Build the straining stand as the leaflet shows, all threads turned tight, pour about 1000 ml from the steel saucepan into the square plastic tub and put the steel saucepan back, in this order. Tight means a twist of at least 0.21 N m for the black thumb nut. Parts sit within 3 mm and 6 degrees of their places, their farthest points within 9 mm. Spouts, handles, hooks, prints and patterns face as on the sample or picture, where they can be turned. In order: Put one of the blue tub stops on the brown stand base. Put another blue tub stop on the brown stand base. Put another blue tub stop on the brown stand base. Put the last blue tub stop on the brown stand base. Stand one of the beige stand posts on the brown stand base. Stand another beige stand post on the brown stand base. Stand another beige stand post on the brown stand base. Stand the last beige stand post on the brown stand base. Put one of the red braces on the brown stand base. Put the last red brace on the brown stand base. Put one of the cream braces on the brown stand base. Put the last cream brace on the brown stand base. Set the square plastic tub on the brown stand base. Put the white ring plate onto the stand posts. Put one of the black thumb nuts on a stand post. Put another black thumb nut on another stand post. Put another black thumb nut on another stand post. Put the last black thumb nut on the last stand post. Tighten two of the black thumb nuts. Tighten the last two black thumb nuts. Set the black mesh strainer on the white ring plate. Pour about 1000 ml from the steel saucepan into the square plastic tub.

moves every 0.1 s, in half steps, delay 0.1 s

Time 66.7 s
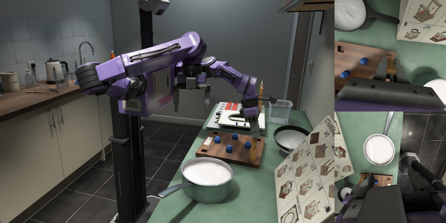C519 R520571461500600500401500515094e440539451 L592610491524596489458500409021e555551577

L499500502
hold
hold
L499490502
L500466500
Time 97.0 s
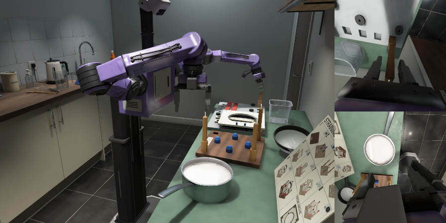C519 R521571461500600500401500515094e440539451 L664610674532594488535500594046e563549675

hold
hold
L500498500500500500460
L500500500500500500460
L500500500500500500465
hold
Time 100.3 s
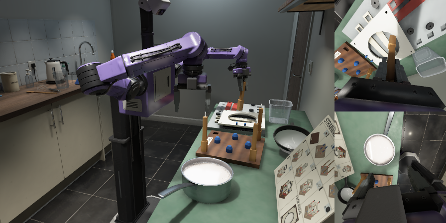C519 R520571461500600500401500515094e440538451 L611593613509597478594499535021e550546687

L404496391496544502500e523462467
L403498392495544504500
L401502391493546503500
L401506391493546503500
L401512391492546502500
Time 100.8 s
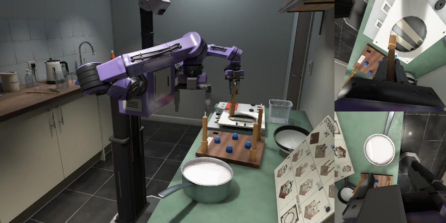C519 R520571461500600500401500515094e440538451 L592593591499597475600502505021e554538680

L402522394490546501500
L404534398490546501500e539482435
L407544404487546501500
L417548418489542502500
L429546433490534501500
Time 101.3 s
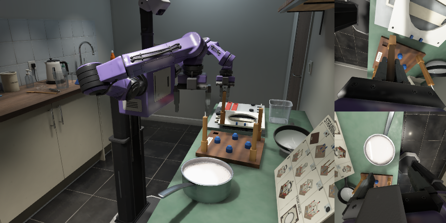C519 R520571461500600500401500515094e440539451 L573597570491595471596501473021e562531667

L454532456493522500500
L475518477
hold
hold
hold
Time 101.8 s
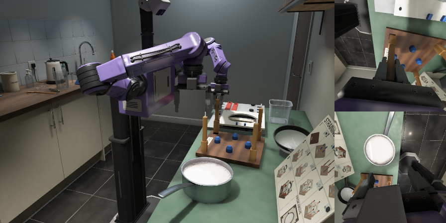C519 R520571461500600500401500515094e440539451 L563604561486594469591500458021e566531659

hold
L499504502
L499508502
L498516503
L499520502
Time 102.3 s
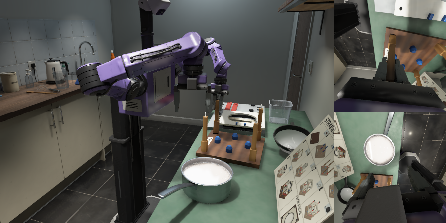C519 R520571461500600500401500515094e440539451 L563604561486594469591500458021e566532660

L499524502
L500524500
hold
hold
L502512501
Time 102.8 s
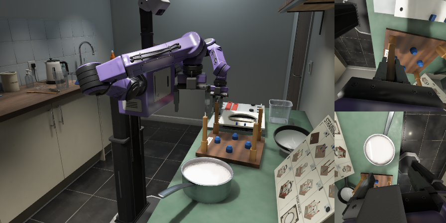C519 R520571461500600500401500515094e440539451 L563607561486594469591499458021e567532659

hold
hold
hold
L500516500
L498524499
L499530497
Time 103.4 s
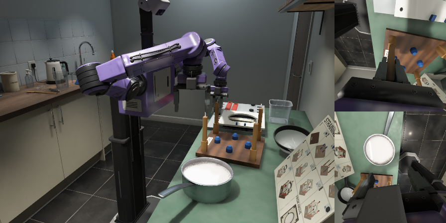C519 R520571461500600500401500515094e440539451 L563608561486594468591500458021e567533659

L499532497
hold
hold
hold
hold
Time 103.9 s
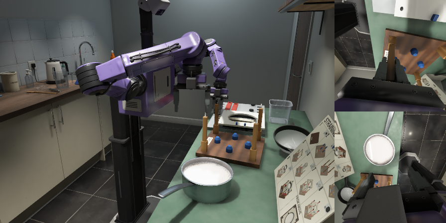C519 R520571461500600500401500515094e440539451 L563610561486594468591499458022e567533658

L499510502
L501502503502502501525
L501500503
hold
hold
L499492502
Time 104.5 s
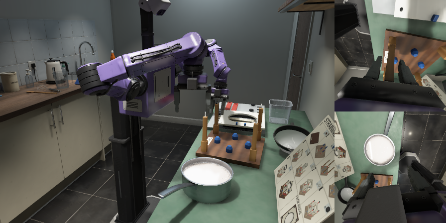C519 R521571461500600500401500515094e440539451 L563610561485594469590500457046e567533659

L500466500e495494508
L502436501e487484513
L503404499e480474516
L501390503e476468515
L503402509e476474518
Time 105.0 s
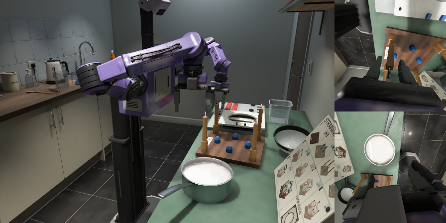C519 R521571461500600500401500515094e440538451 L563599561485594469590500457046e566531660

L511430524503498499500e480488523
L528472549506498499500
L542506575508498498493
L556532598509498497500
L563544612512498496500
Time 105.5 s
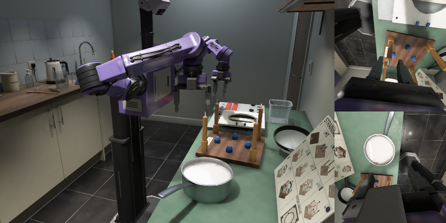C519 R520571460500600500401500515094e440538451 L567589568486595471591500458039e561529667

L566548619512498496500
L565550620512498496500
L562552621513496494500e464578567
L561554623513496494500
L558556625513496494500
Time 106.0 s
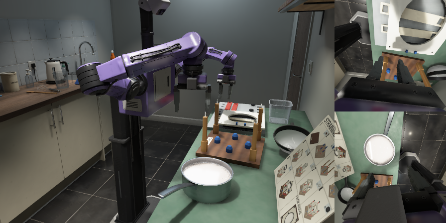C519 R520571461500600500401500515094e440539451 L579598591489597477591501460039e555542682

L555556626513498494500
L549556627513498494500
L546556627515498495500
L543556630515496495500
L540558630515496495500
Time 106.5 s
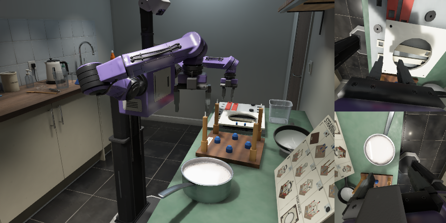C519 R520571461500600500401500515094e440539451 L591610619493599486592501462039e545560693

L539558632513496494500
L536558633514498493500
L534556631514498493500
L533556630513498494500
L529550618513496494500
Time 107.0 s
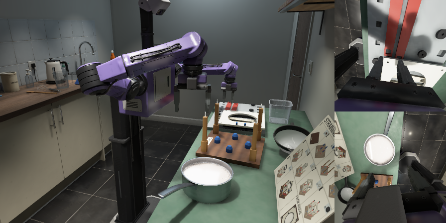C519 R520571461500600500401500515094e440539451 L598621646497600494593500464039e533575697

L526542600
L517528566509498497500
L509514534
hold
hold
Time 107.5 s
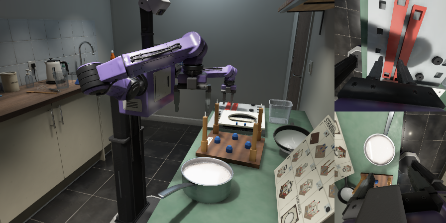C519 R521571461500600500401500515094e440539451 L602628662499600500594501465039e527580698

hold
hold
L499514502
L497528501
L497540501
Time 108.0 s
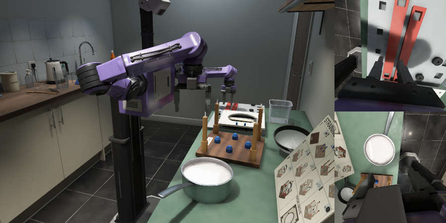C519 R520571461500600500401500515094e440539451 L602629662500600500594500465039e527580698

L497538501498500499500
L500526500
L500514500
hold
hold
